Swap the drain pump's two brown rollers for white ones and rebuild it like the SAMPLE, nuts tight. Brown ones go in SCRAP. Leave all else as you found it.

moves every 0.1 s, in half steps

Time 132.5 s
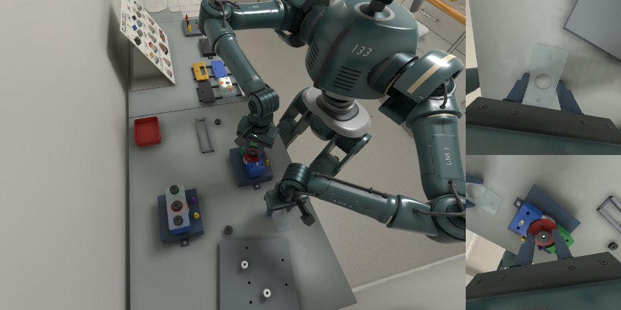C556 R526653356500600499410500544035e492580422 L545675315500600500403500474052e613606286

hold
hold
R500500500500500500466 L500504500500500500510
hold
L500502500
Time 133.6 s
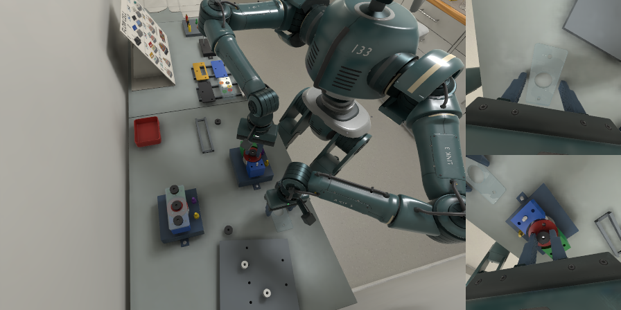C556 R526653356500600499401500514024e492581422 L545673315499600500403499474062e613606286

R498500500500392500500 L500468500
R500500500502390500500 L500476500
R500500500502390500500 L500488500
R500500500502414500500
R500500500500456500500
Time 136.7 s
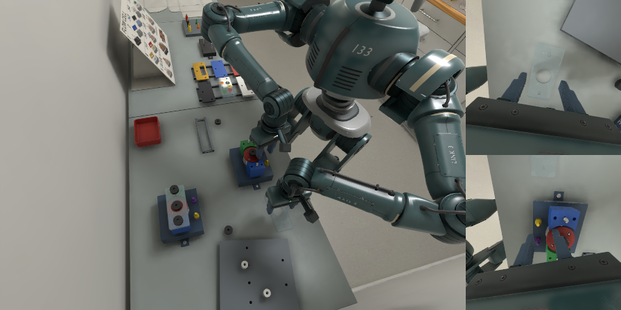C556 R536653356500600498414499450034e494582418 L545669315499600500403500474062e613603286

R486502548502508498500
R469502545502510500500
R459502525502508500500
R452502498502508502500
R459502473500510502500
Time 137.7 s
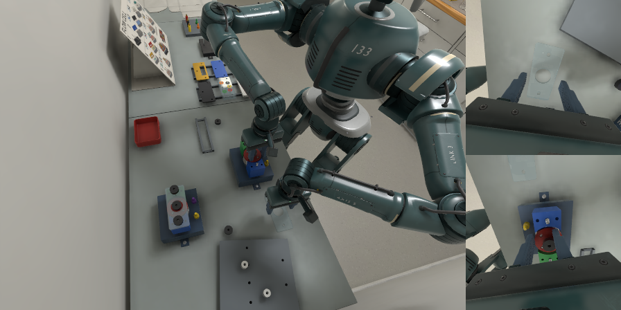C556 R530653352499600498407499463035e494581418 L544669315500600500403500474062e613603286

R547500520500506498500
R525500543502508498500
R496500550502510498500
R476502549502510500500
R465502531500508500500
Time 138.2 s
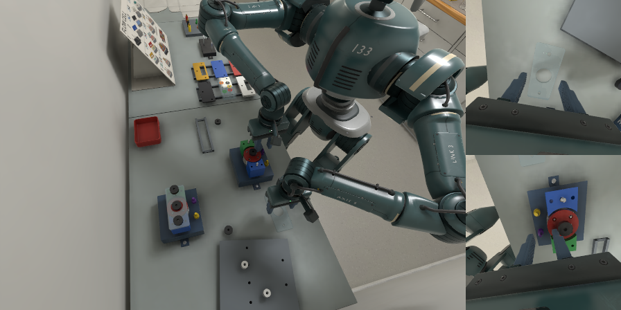C556 R534653362501600499405500469034e492581423 L545669315499600500403499474062e613603286

R452502506500508502500
R457502479500508502500
R479500459502508500500
R495500458500506500500
R497500476
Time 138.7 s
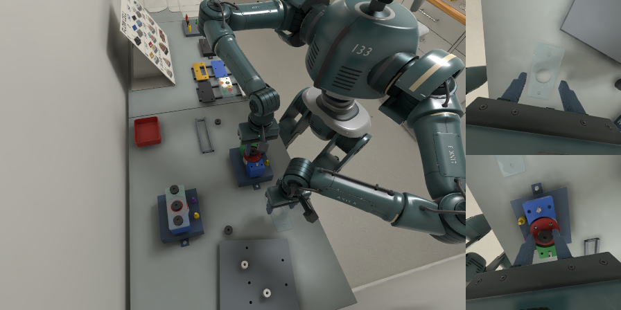C556 R527653356500600499403500475034e492581422 L545669315500600500403500474062e613603286

R492500494
hold
hold
hold
hold
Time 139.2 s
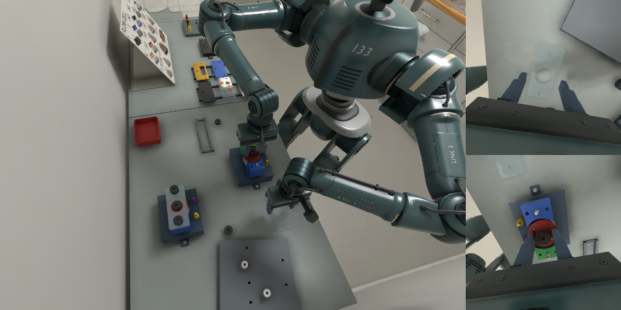C556 R526653356500600499403500475034e492582422 L545669315500600500403500474062e613603286

R500500500500500500466
hold
hold
hold
R500494500
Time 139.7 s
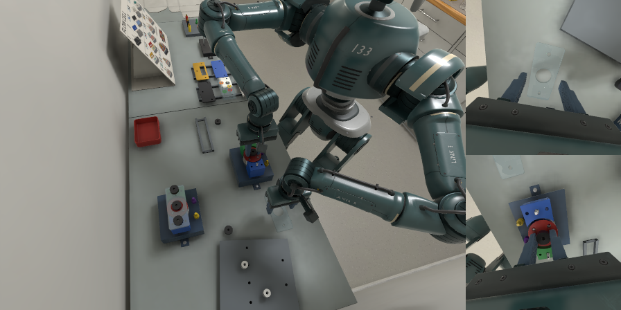C556 R526653356500600499403500475025e492582422 L545669315500600500403500474062e613603286

R502486500500500498500
R502484500
R500490500
hold
R500500500
hold
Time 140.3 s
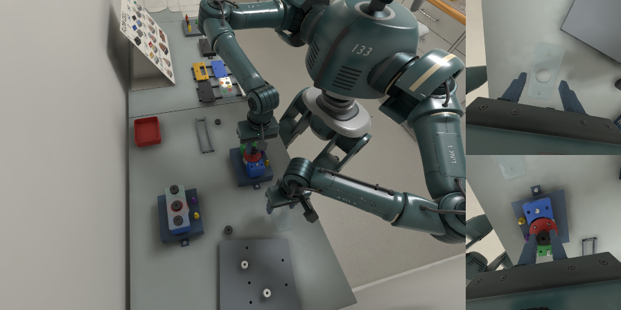C556 R526651356501600499403501475025e492580423 L545669315500600500403500474062e613603286

R500490500 L498494504500500500506
R500474500 L494482512
R494462510 L487460524
R481462525 L481436537
R464474551 L474420551
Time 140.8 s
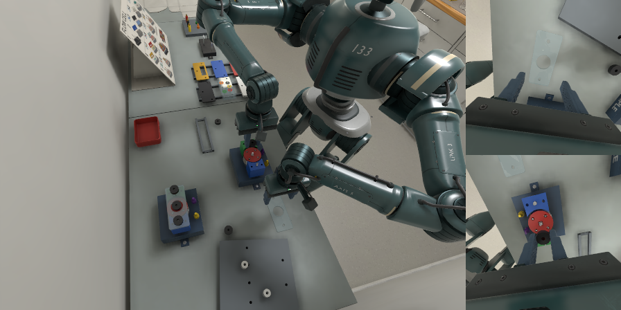C556 R523643360500600499403500475025e491577426 L542658321499600500403499474068e609601286

R448494574 L470416557
R439514588 L466426565
R437532590e479510599 L459444577e423472528
R443550584 L453464587e417478533
R448566576 L453482593e410488545
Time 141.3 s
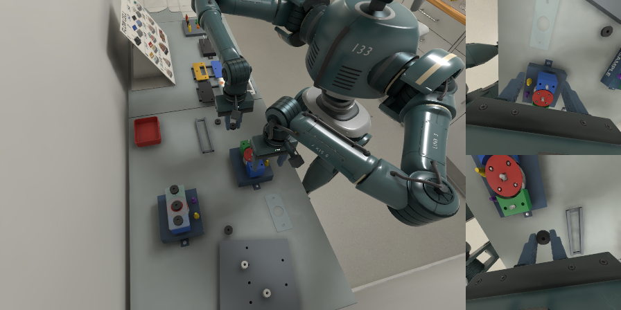C556 R508650381501600499403500475025e484579450 L531643341500600500403500474068e591594292

R452578572 L453496591
R452582568 L457506583
R460578555 L470522561
R477576535 L487548530
R489564516 L498560506
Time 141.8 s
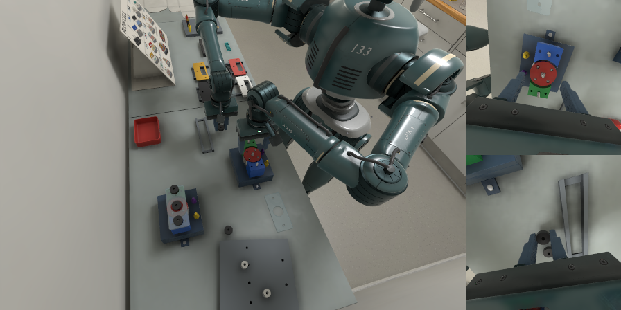C556 R498671395501600499403500475025e484589465 L524650357500600500403500474068e575596302

R496544506 L500552498
R500522500 L500532498
L500514498
R500506500
hold
hold
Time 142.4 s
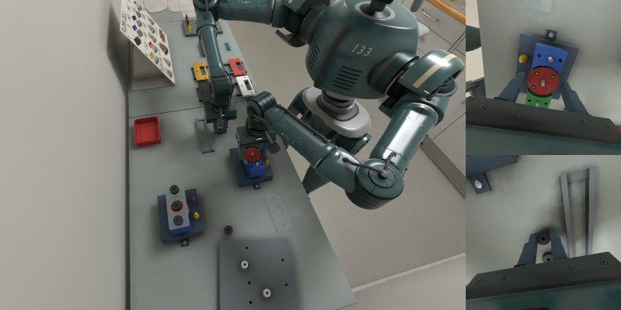C556 R498675395500600499403500475025e484592465 L524656356500600500403500474068e576601302

R500506500502500498535 L500500500500500500460
L500500500500500500460
R500502500500500500500 L500500500500500500460
R498502500 L498498500500500500460
R500502500 L498500500500500500490
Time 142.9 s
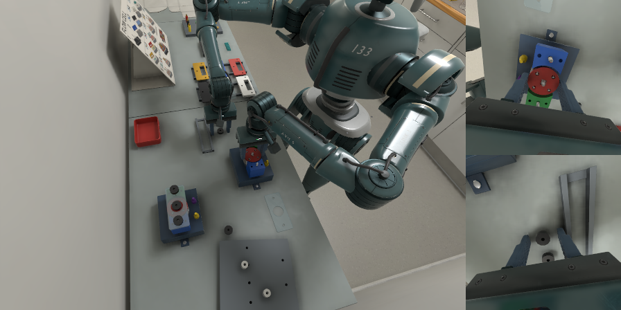C556 R497675395500600499403500475057e484592465 L524656356500600500403500474056e576601302

L498500500500500500490
R504494500 L498490500500500502490
R502478500 L498476500500502500500
R504452494 L500456500
R510428486e500458500 L502440500
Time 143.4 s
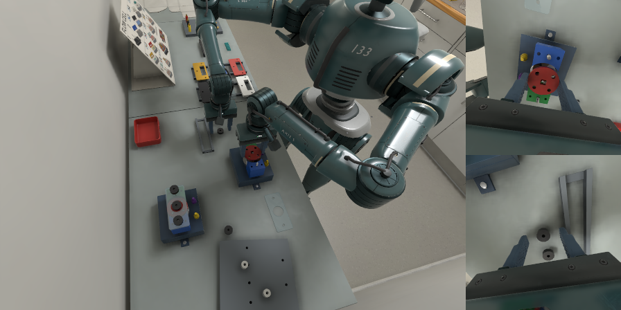C556 R498671395500600499403500475060e484590465 L524651356500600500403500475056e576598302

R523416473 L491444484
R537416455 L473464457
R550424442 L456488431
R554428436 L445504416
R558440432 L443520412e502500498
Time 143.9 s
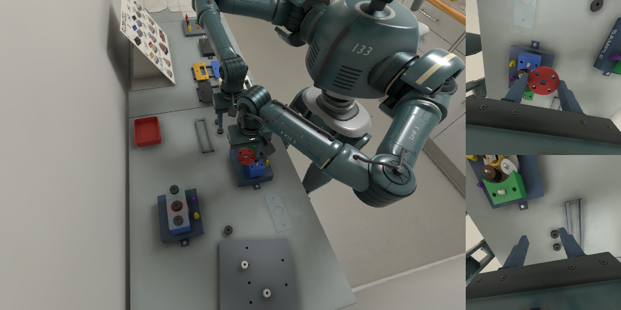C556 R508650383500600499403500475060e484580454 L516643344500600501403501475056e577594301

R562456426 L445536414
R562480426e517482410 L449552418
R554502436 L454568426
R537528457 L456578435
R517554483 L458584441
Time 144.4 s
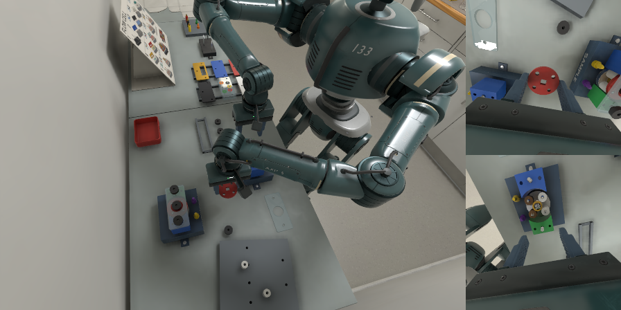C556 R523646367500600500403500475060e488577433 L503657323500600501403501475056e575599303

R502562498 L468582453
R498554500 L481574473
R500534500 L492560490
L498540496
R500502500 L498522500
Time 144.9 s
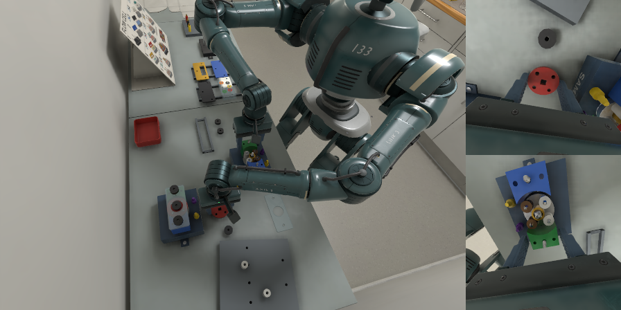C556 R523657366501600500403501475060e488583431 L498674316500600500403500475056e572608308

hold
L500504502
hold
hold
R500500500500500500460 L500504502500498500510
R500500500500500500460
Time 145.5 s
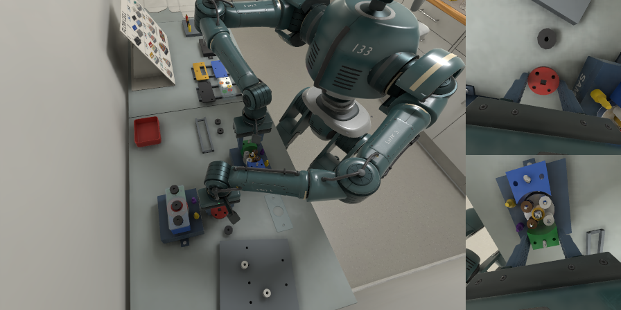C556 R523657366500600499403500475049e488583431 L498675316500600500403500474062e572608308

R500500500500500500460 L500504502500500500500
R500500500500500500490
R500492500500500500490 L500494500
R500476500500500500490 L500478500
R500452500 L508452506e507470484
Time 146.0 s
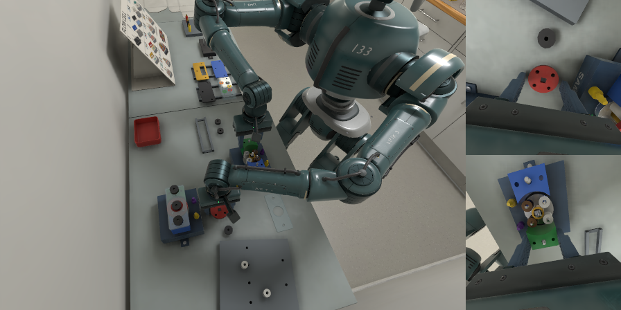C556 R523654366501600499403500475049e488582431 L498672316500600500403500475066e572607308

R500432500 L519426519
R500422500 L533412533
R500422500 L543412545
R489440516 L552418554
R473466545 L558426560
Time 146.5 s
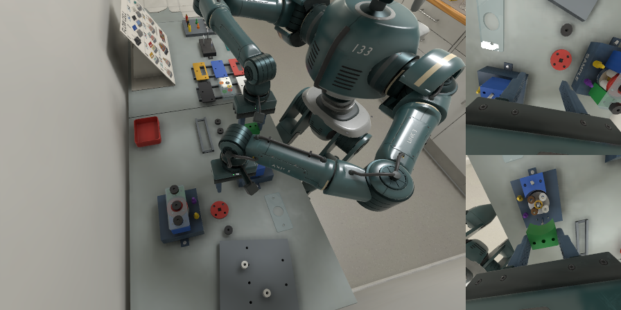C556 R522637369500600499403500475049e488573435 L508650327499600500403499475066e578598300

R456494573e483494586 L564440566e525470479
R445514588e485506602 L572460574e523478485
R443528592e489518606 L572482572
R443536592e495526608 L562504564
R445542590e503528604 L543528545
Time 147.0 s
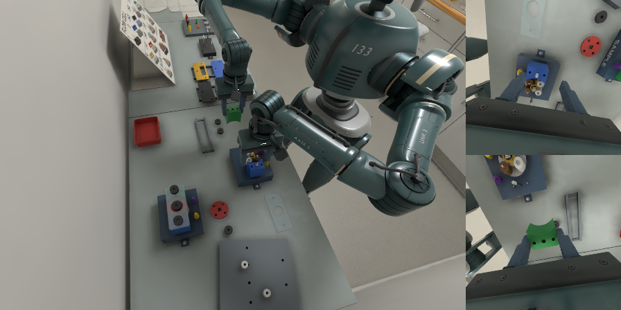C556 R507642392500600499403500475049e485576461 L525644344499600500403499475066e583593296

R445546590e511528602 L521556523
R445546588 L506564506
R443544588 L500554500
R445546588 L500534500
R449548584 L500516500
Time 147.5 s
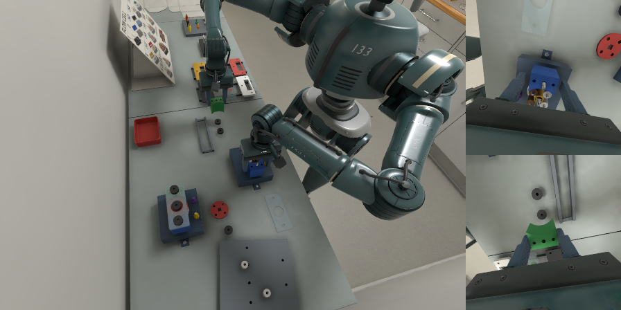C556 R492654415500600499403500475049e490584488 L527657346500600500403500475066e583600297

R462554563
R481562529
R496558506
R500542498
R500522498
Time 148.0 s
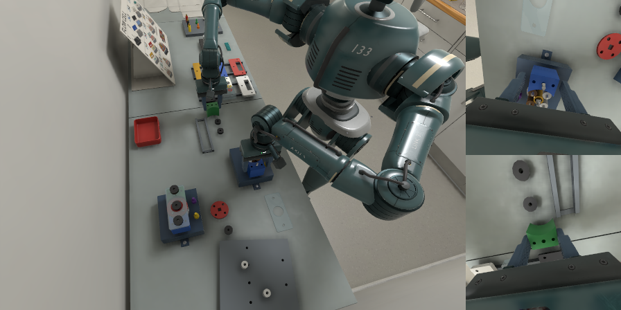C556 R488667420500600499403500475049e493590493 L527657346500600500403500475066e583600297

hold
R502506500
hold
hold
R502506500500500500510 L500500500500500500460
L498500500500500500460
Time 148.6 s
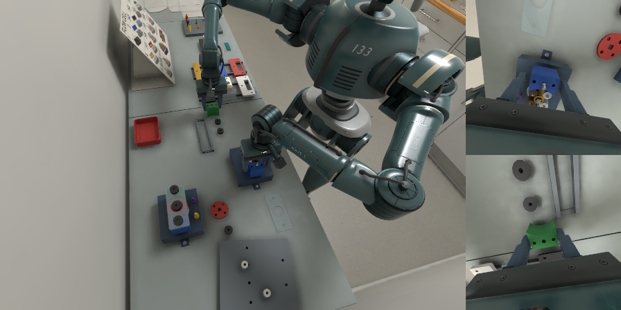C556 R488668421500600500403500475055e493590493 L527657346500600500403500475060e583600297

L498500500500500500460
L500500500500500500460
L500500500500500500460
L500500500500500500490
R498492500 L500490500500500500490
R500478500 L500474500500502500490
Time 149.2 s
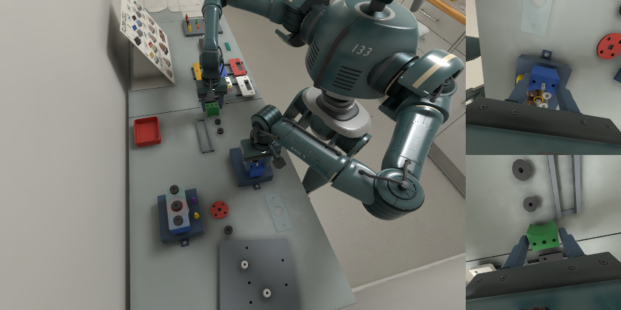C556 R488668421500600499403500475059e493590493 L526656346500600500403500475049e583600297

R502460496500502500500e502480502 L500452500
R506444490500504500500 L500434500
R519444471500510500500 L500426498
R536456447500520500500 L500424500
R546468425500528500500 L497438482
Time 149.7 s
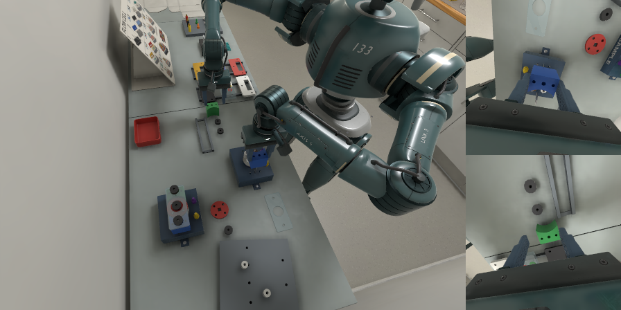C556 R492655415500600499401500483059e491585489 L527640346500600500403500476049e583592296

R555474416500530500500e467478413 L496466448
R557476414500532500500e473474401 L493498418
R557476414500534500500 L491526404
R557476414500534498500 L491550404e541520479
R557474414498532498500 L493566410e537520483
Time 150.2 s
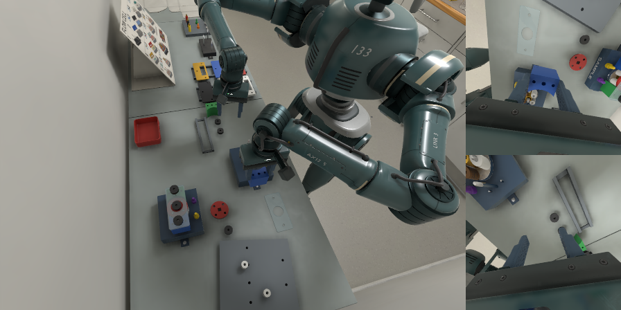C556 R507649392500600500401500512059e484580463 L525641326500600501403500476049e591593292

R557476414498532500500 L495578418
R555476414498532500500 L494584424
R555476414500534500500 L494580438
R555476416500534500500 L497576462
R550486426498528500500 L499560484
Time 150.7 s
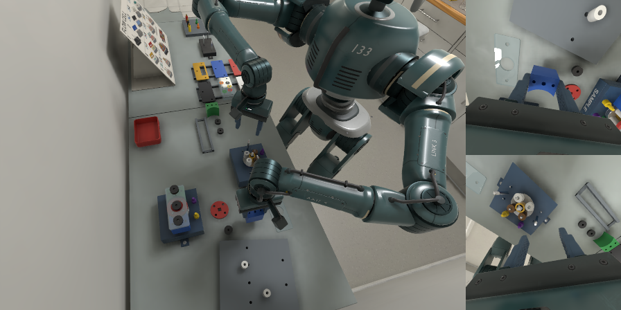C556 R523642370500600500409500541059e487576436 L523662308500600500403500476049e596602290

R538502441498522500500 L500540496
R525518463498514500500 L500520500
R511530482 L498508502
R502528496500502500500
hold
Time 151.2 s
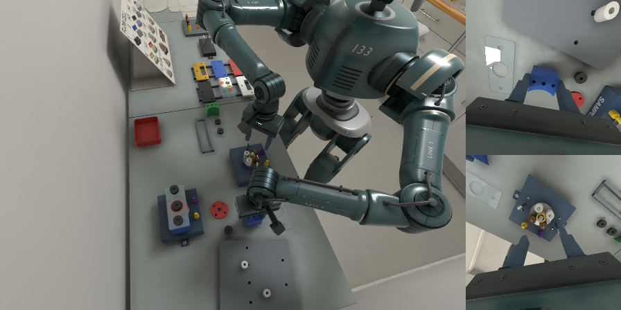C556 R529647361500600499414500551059e491578426 L523667308500600500403500476049e596604291

hold
hold
R500500500500500500467 L502504500500500500510
hold
hold
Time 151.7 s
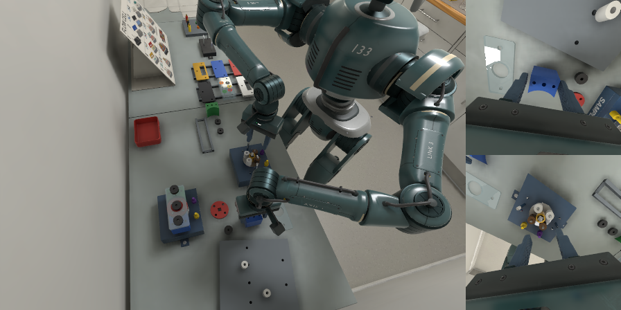C556 R529647361500600499414500551042e491578426 L523668307500600500403500476059e596604291

hold
hold
L500500500
R498506498 L500492500
R498518498 L500476500
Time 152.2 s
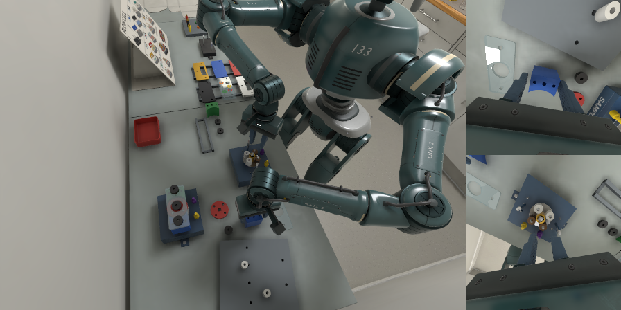C556 R529648361500600499414500551026e491578426 L523666308500600500403500476059e596604291

R500532498500498498500 L498460494500502500500
R502544500 L495450484500510500500
R500546500 L491456462500526498500
R500538500e500512494 L484476431500548498500e494480500
R500524500 L481494409502564500500e492486502
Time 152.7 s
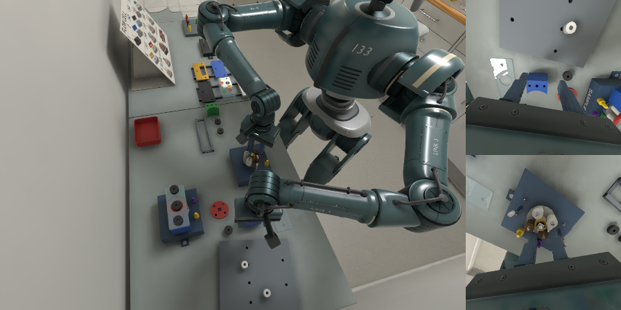C556 R529658361501600500414501550026e490583424 L521657297500600500400500500059e596599290

R500512500 L477500397502574500500e482492507
L479502401500572500500e474498511
L481510417498560500500e472498513
L488522442498542500500e476506513
L493528470500524502500
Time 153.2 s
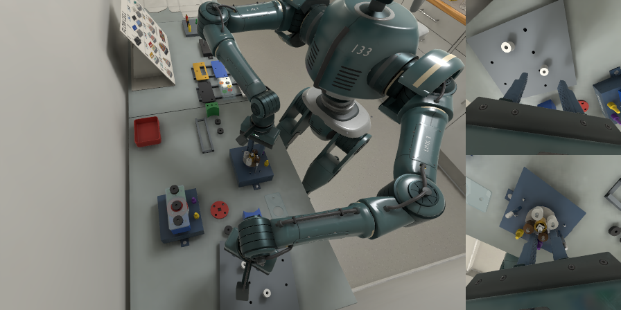C556 R529659361501600499414501550026e491584424 L516660276500600501413500549059e590599293

L496526490
L500516498498502500500
hold
hold
hold
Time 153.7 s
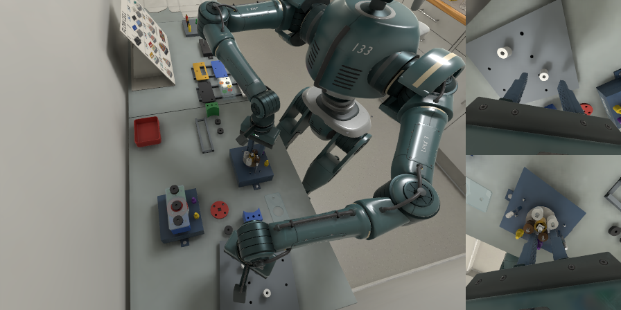C556 R529659361501600499414501550026e491584424 L516663276500600500414500551059e589600294

L500510500500498500475e500514500
L498520500e498518502
L498526502
L498520500
L500514502
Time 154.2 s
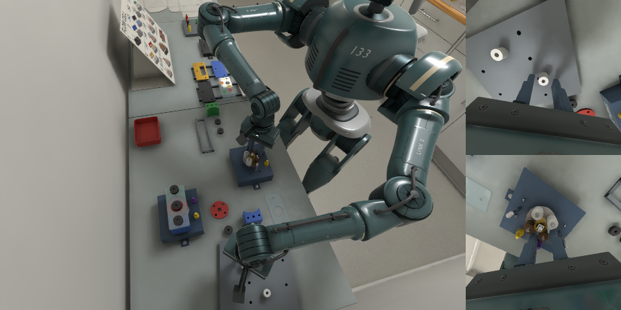C556 R529659361501600499414501550026e491584424 L516668276500600500414500550034e588603294

hold
L500500500
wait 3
R500500500500500500474 L500500500500500500466
hold
hold
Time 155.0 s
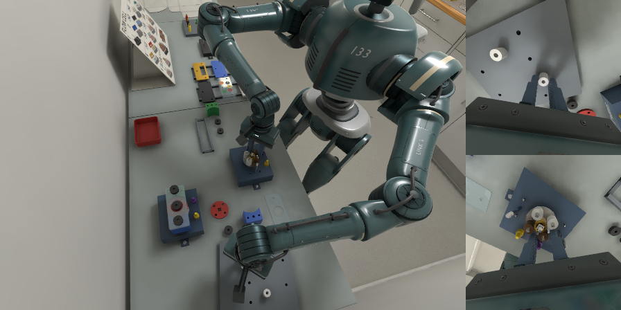C556 R529659361501600499414501550026e491584424 L516668276500600500414500550017e588604294

hold
hold
hold
hold
hold
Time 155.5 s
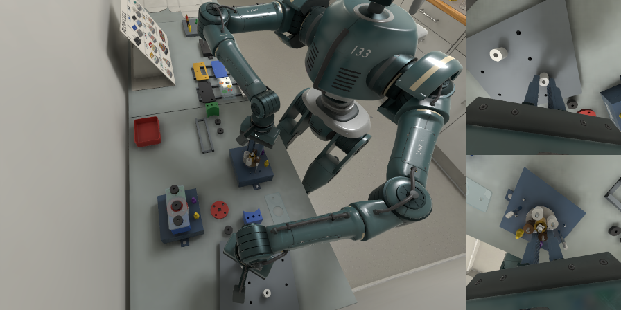C556 R529659361501600499414501550016e491584424 L516668276500600500414500550016e588604294

R500490500 L500492500
R500476500500502502500 L500478500
R498456500 L500458506
R500438500 L501440516
R496430502 L507440540
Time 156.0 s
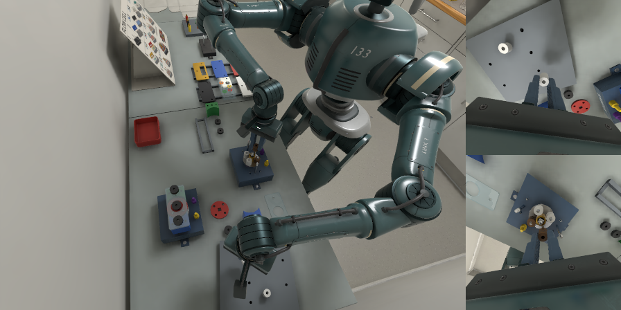C556 R529648361500600499414500551016e491580425 L516658278500600500414500551016e590600293

R488436504 L510454570
R468456509 L513468594e522482489
R439482516 L513470602
R413504525 L513472606
R401516529 L513472606502500500500
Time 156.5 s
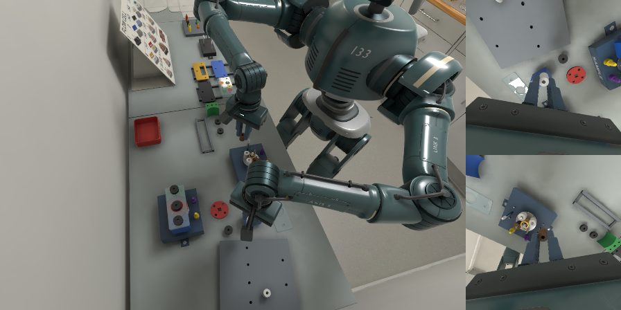C556 R514642365500600499414501551016e488577434 L520649303500600500414500551016e594596291

R397518529 L513472606
R397518529 L513470606
R395518529 L513472606
R395518529 L515474607
R395518529 L515480607e467486517
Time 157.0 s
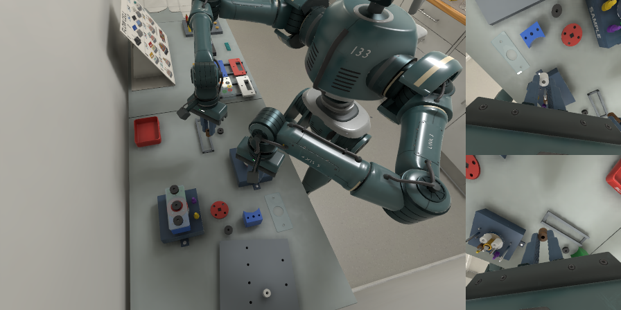C556 R486646372500600499414501551016e484582447 L523642331500600500414500551016e589595293

R395518529 L515484609
R395518529 L513488608
R395518529 L513492606500500500500
R397516529 L511502590
R397516529 L508522568
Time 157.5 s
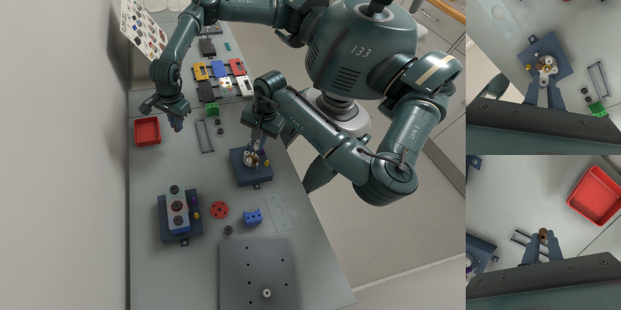C556 R459651379500600499414501551016e484586451 L526641358500600500414500551016e577593301

R397516527 L505538540502500500500
R395516527 L501540516
R405520523 L502530502
R421530519
R448536512 L500504500
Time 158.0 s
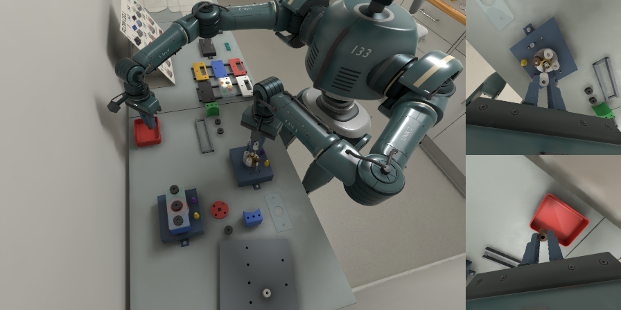C556 R435657386501600499414501551016e484592443 L527648361500600500414500551016e574597303

R474538505502500502500
R492530500
hold
hold
hold
hold
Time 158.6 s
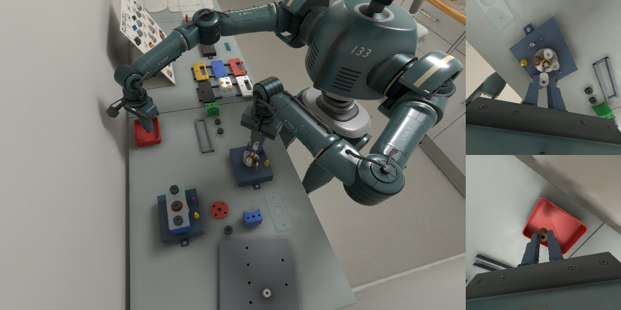C556 R433662386500600499414500551016e485596439 L527648361500600500414500551016e574597303

R502502494 L500508500
R504506490500498498500 L500518500
R504520492 L500526500
R500532498 L500526500
R500542500 L500516500
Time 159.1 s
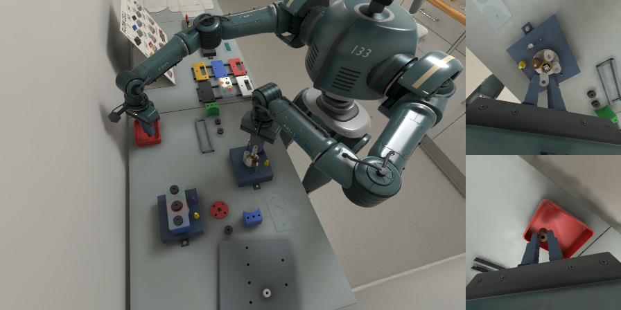C556 R433667385501600499414501551016e486598437 L527653361500600500414500551016e575600303

R500540500 L500506500
R500526500
hold
hold
hold
R500500500500500500510
